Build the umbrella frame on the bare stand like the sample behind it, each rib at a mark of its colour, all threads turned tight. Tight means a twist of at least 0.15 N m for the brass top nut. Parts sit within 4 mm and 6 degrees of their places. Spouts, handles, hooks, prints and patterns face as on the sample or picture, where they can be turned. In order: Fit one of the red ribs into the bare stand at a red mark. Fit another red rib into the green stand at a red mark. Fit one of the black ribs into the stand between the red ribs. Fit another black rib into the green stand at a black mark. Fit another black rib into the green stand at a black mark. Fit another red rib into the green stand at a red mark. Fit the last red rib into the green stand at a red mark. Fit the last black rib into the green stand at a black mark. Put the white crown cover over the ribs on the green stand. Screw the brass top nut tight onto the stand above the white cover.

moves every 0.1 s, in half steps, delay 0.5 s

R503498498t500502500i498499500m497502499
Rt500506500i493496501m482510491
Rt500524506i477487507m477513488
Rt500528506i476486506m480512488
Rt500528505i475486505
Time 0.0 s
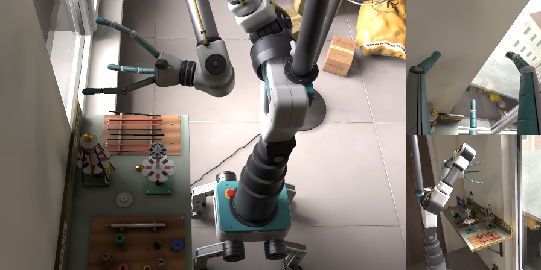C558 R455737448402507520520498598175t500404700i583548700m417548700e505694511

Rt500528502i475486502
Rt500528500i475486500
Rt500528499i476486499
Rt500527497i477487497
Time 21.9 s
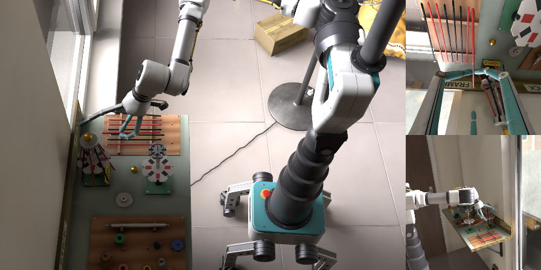C558 R458835462465593494470482406081t500493700i507504700m392563686e524749547

R514448461514400489500
R513472459515402491500e477496436
R516490457517402494500e476502430
R516496457517402497500e479502428
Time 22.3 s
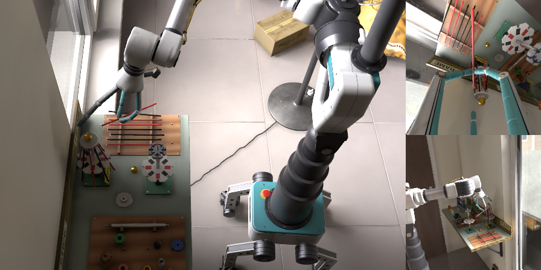C558 R459813460478596483518487403081t500493700i507504700m392563686e526736548

R519496458516400499500e481504432
R520500460517400501500e483504431
R517496459517400504500e489498436
R520498457516402507500e489496436
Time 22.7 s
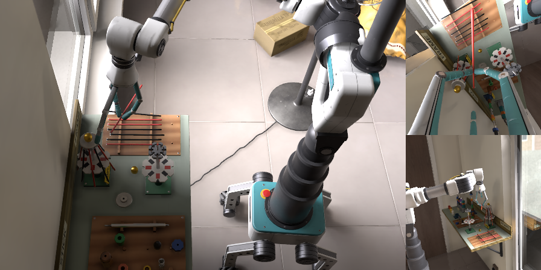C558 R462807453495598483568491427081t500493700i507504700m392563686e522734538

R522498459515402509500
R522498459513402510500
R523498460513402513500
R524498462511402514500e498496478
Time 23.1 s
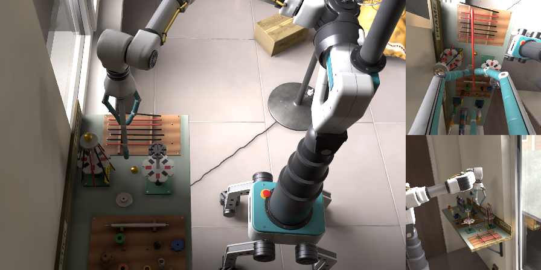C558 R465807447502600492597496477081t500493700i507504700m392563686e519734526

R524498462508404514500
R521498466507408515500
R520502471503424512500
R514502477501442509500
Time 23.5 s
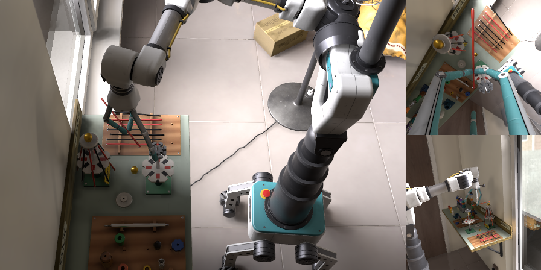C558 R468807441498600501594501534081t500493700i507504700m392563686e518734518

R509508488499466506500
R505514492499482503500
hold
R503508498
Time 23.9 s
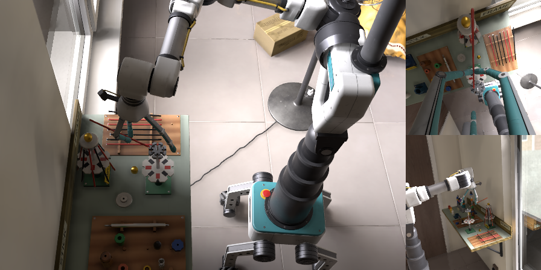C558 R471807435489599502563505578081t500493700i507504700m392563686e518734517

hold
hold
hold
R504502500500492500500
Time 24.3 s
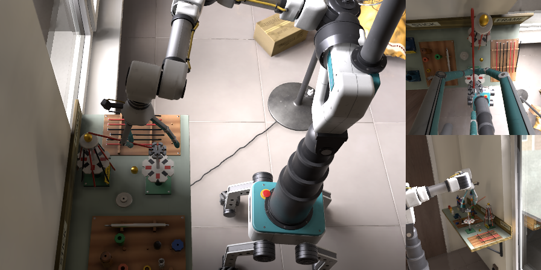C558 R472809433486599500550507586081t500493700i507504700m392563686e518735518

R507506500500486500500
R507508500
R504508500
R502510496501498502500e498500501
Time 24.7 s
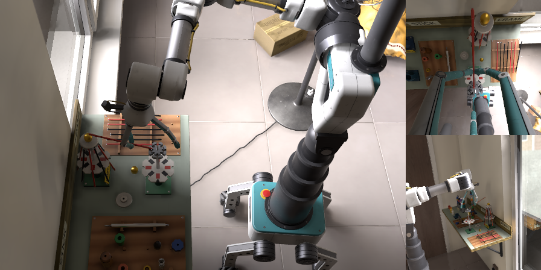C558 R472809433486599500550507586081t500493700i507504700m392563686e518736518

R502512496
R501512497
R499514498
R496520498
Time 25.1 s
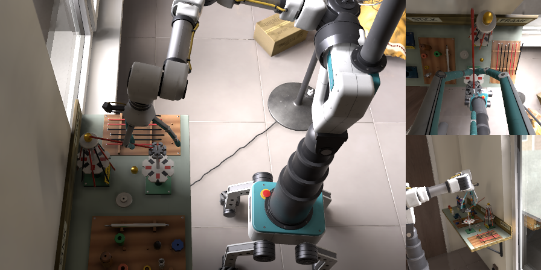C558 R473811434486599499544507589081t500493700i507504700m392563686e518737520

R496524498
R498528497
R501532497
R505534497
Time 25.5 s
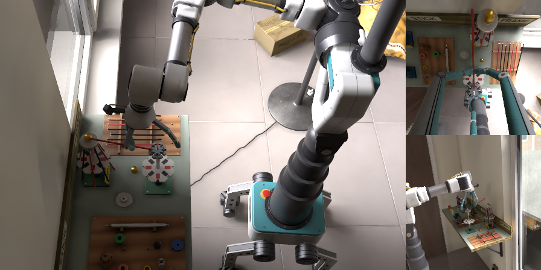C558 R472813434486599499544507590081t500493700i507504700m392563686e518737519

R509532495
R512530493
R515530493
R518530496
